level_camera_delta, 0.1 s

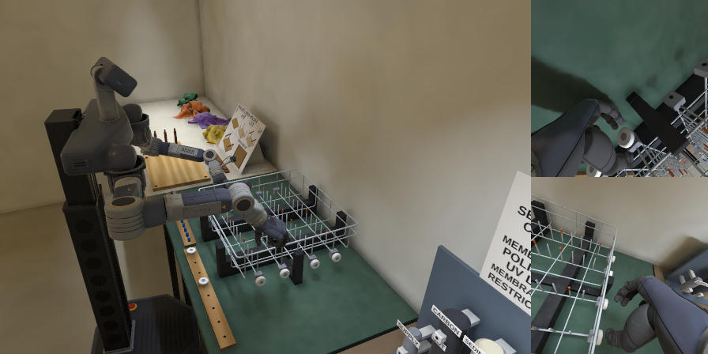R 14 764 967, -14 97 19, 98 12 14, 46, tips 15 17 124, 24 77 126, 6 77 125, -10 40 66, -21 39 60. L -153 912 1495, 39 1 -92, -16 -98 -8, 45, tips 14 -16 124, 24 -77 125, 6 -77 125, -10 -41 60, -22 -40 55. Base. Camera 986, 0 48 88, 100 0 0

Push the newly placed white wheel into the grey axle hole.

R500500500500500500501t500500500m500499501r500500500l500500500 L496486503500499500501t500501500i500499500m500500500r499499503l501501503 B500500500
